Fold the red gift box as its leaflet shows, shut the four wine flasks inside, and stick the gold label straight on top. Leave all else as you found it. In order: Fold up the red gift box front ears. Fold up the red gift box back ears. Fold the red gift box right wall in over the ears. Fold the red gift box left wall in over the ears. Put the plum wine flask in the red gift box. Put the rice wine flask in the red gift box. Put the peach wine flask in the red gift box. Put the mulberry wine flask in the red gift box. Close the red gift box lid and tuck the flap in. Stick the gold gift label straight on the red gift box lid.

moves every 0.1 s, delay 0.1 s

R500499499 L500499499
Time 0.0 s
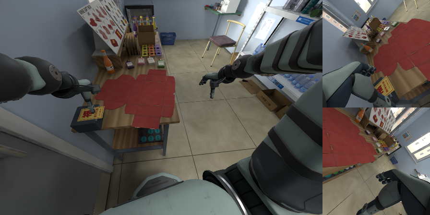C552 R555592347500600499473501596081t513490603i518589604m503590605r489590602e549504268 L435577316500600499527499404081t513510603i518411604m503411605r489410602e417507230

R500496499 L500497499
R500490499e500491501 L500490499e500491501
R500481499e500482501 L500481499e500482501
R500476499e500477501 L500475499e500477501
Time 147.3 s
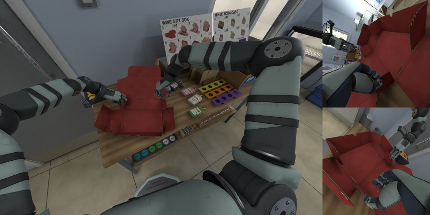C552 R505611354524597503403524501034t513516604i518562605m503563605r490563602e563533307 L437625353500596527400500501003t517460602i517451604m504437605r490437602e406550276

R504519499500501500500e503513508
R504523500
R503522500
R501518499
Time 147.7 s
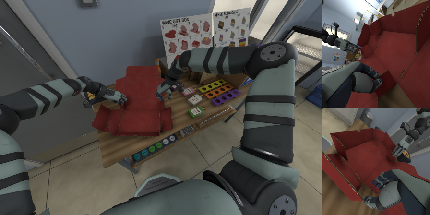C552 R506617354524597502403524502034t513516604i518562605m503563605r490563602e564537309 L437625353500596527400500501002t517458601i517449604m504437605r490437602e406550276

R500514498
R500509498
R500505499
R500502499
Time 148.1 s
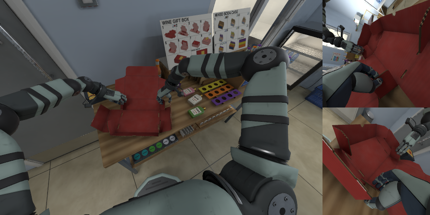C552 R506624354524597502403524502034t513516604i518562605m503563605r490563602e564539311 L437625353500596527400500501002t517458601i517449604m504437605r490437602e406550276

R500501499
hold
hold
Rt505502500i500495500
Rt505515501i501491501
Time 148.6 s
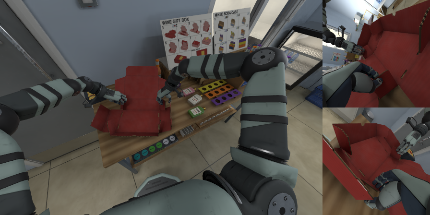C552 R506625354524597503403524502034t513516604i518562605m503563605r490563602e564540311 L437625353500596527400500501002t517457601i517449604m504437605r490437602e406550276

Rt506525497i500483496
Rt504526496i499482494
Rt504527491i499482493
Rt503525489i499483492
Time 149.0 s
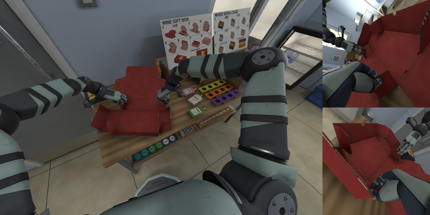C552 R506625354524597503403524502011t518533604i518550604m503563605r490563602e564540311 L437625353500596527400500501002t517457601i517449604m504437605r490437602e406550276

Rt503530484 L500499499
Rt501529483
R502502499500501499500t499528483
Rt498527483
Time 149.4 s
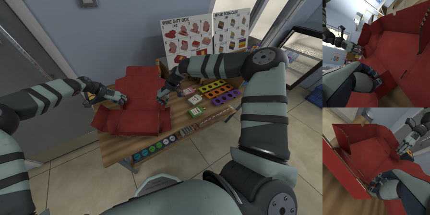C552 R506624354523597503403523502007t520537604i523550604m503563605r490563602e564540311 L437625353500596527400500501002t517457601i517449604m504437605r490437602e406551276

Rt497526483
hold
R500502499 L499499499
R490502499500499499500 L489499501
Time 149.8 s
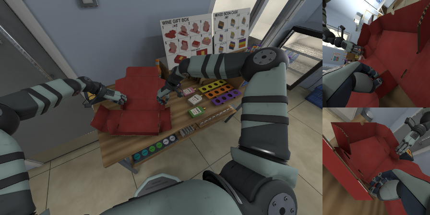C552 R506624354523597503403523503006t517539603i523551604m503563605r490563602e565540311 L437625353500596527400500501002t517457601i517449604m504437605r490437602e406551276

R480502501500498499500 L480499502
R481503504500495499500 L482500499501497500500
R486504507500493499500 L490500494500493500500
R491505509503491499500 L494499490500491500500
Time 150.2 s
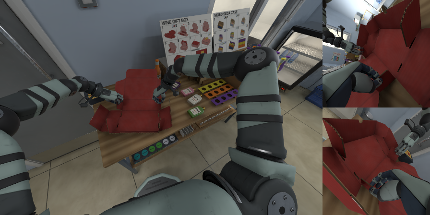C552 R500623356523597504403523501005t515539602i522549603m503563605r490563602e559540313 L431625354500596528400500500002t517458601i517448604m504437605r490437602e404552276

R492505509505489500500 L496499489501490500500
R491505508506489501500 L496499487502489501500e485494484
R490504507507489501500 L497499486503490501500e485494483
R491503505507490501500 L498499485504491501500
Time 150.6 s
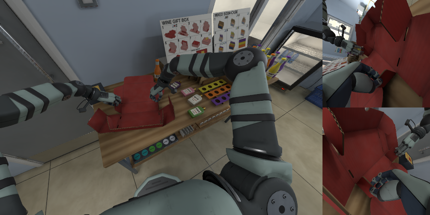C552 R495624360521597512403522489004t515540602i523549603m503563605r490563602e554541314 L429625349496596528401501486002t516458601i517448604m504437605r490437602e399548270

R493502502507491502500 L500499485504492501500
R496503498507493502500 L502500486503494502500
R498503494507495502500 L503501487503496502500
R500504490506497502500 L504502488504498501500
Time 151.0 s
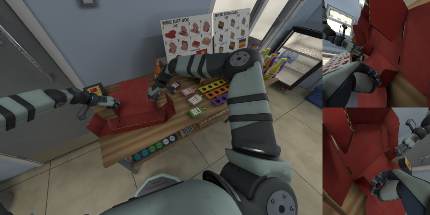C552 R492624362516596523404521480004t514540602i523549603m503563605r490563602e553541314 L429625343492594532403500474002t516458601i517448604m504437605r490437602e394546263

R502506488506498502500 L505503489504499501500
R503509486506499502500 L505504489504500502500
R504511486506499502500 L505507488503500502500
R506514487505499501500e512505500 L505511488502500502500
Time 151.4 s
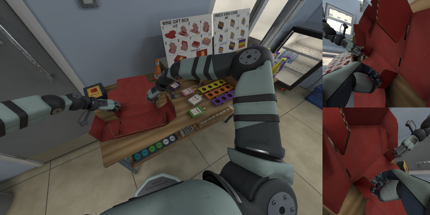C552 R491624359511594533404519479003t513541602i523550603m503563605r490563602e558540313 L431625340490592538404501472002t515457601i517448604m504437605r490437602e391545259

R507517488505499501500e512507501 L504514488502500502500
R508520489505499501500e511507501 L504517489502500502500
R509520490505499500500e509507501 L503519490502500502500
R509521491505499500500 L501521491501500502500t511507503
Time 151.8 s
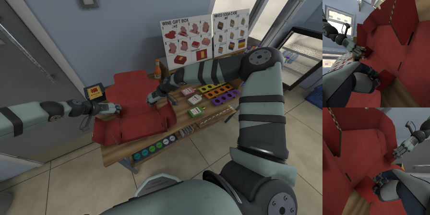C552 R491626355506591541403516480000t511547598i524555605m503563605r490563602e563540313 L433626337489589544404502472000t513454599i517445605m504437605r490437602e389545257

R507518493505500500500 L500518493501500502500t516514506
R507516495506500500500 L500515493502500503500t516518506
R508516496506499499500 L502513494502500502500t515504500
R508515498505499499500 L501510496502500502500t505489496
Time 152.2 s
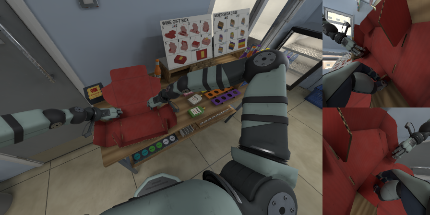C552 R492629351503587549403514482000t512550596i524559606m503563605r490563602e567542313 L434631333488587548404501473011t525472605i517460600m504437605r490437602e387547256

R507514500504499499500t509490506 L499509498502500502500t495484496i500510495
R505513501502499499500t516483508
Rt518478508
Rt518491501
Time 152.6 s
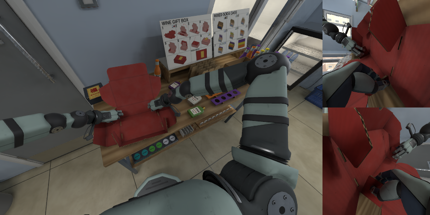C552 R493631350501584555403513482003t516542601i523553604m503563605r490563602e569544313 L434632332487585551404501473011t528472605i517461600m504437605r490437602e386548256

Rt508507498i497492495
Rt495512498i497492495
R501499500 L500501500
R500499503 L499500502
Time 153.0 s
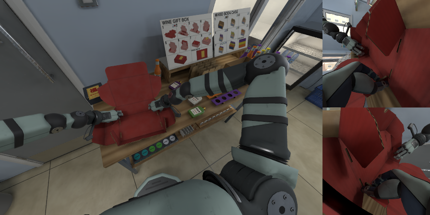C552 R494633349502584554403514481011t531527605i519539599m503563605r490563602e569544312 L434633331486585550404500473010t524472605i516461600m504437605r490437602e386548254

R499499507t498509498 L498500507
R498498511t500509498 L497499512
R497498513t501509498 L497499515
R497497514 L496498516
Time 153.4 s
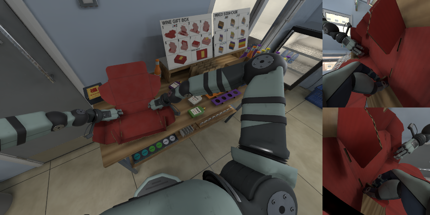C552 R493633352502584555403514481010t527528606i519539599m503563605r490563602e568544313 L433633334486585550404500473010t524472605i516461600m504437605r490437602e387548256

R497497513t501508498 L497497515
R497497512 L497497514
R498497509 L498497510
R499498506 L499498506
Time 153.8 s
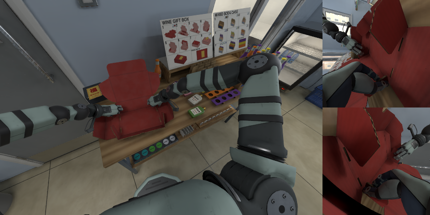C552 R492632358502584554403514481010t528529606i519539600m503563605r490563602e565544313 L432632341486586550404500473010t524471605i516460600m504437605r490437602e390548260

L500498502
hold
hold
hold
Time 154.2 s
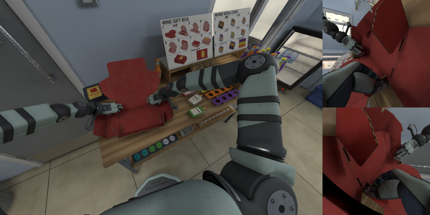C552 R491631360502584554403514481010t528529606i519539600m503563605r490563602e564544313 L431631342486586550404500473010t524471605i516461600m504437605r490437602e390548260

Lt500492498i500506497
Lt500499500i500501500
Lt500501500i500499500m500499500
Lr500499500
L500500499t500501500m500498500r500498500
Li500499500m500498500r500498500
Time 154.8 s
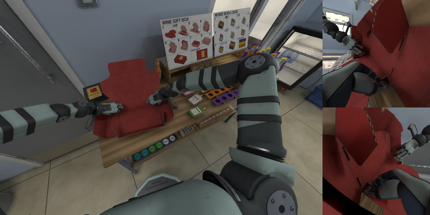C552 R491631360502584555403514481010t529529606i519539599m503563605r490563602e564544313 L431631343486585550404500473013t524473606i516458601m504437605r490437602e390548260

Lt501504499i500496500m500495500r500495500
Lt496509499i500491502m500493500r500492500
Lt492514499i501484504m500491500r500490500
Rt500505499i498495497 Lt491514500i501481504m500490500r500489500
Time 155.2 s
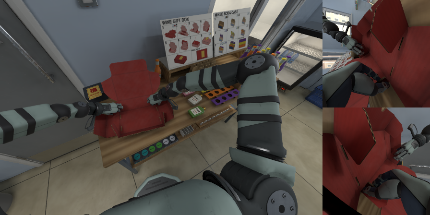C552 R491631360502584555403515481010t529528606i519539599m503563605r490563602e564544313 L431632343486585550404500473021t523476605i516454601m504432606r490432602e390549261

Rt500501500i500499499 Lt493512500i501484503m500489500r500490500
Rt500499500i500501500 Lt496511500i501483501m500489500r500491500
Ri501501500m500501500r500501500 Lt498511500i501484500m500489500r500488500
Rt500499499i501501500m500502500r500502500 Lt499511500i501485500m500491500r500491500
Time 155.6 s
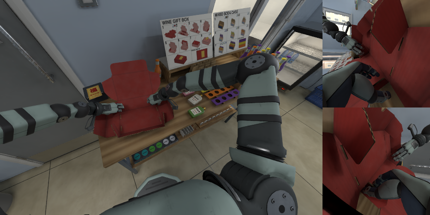C552 R491631360502584555403515481011t529528606i518539599m503563605r490563602e564544313 L431632343486585550404500473050t515490605i517435606m503421606r490420602e390549261

Ri501501500m500502500 Lt499512499i500490500
Rt500496499i501504501m500504500r500504500 Lt500510499i500492500
Rt494493500i501512504m500507500r500507500 Lt500508498i500495499
Rt490489500i501516505m500510500r500510500 Li500495499
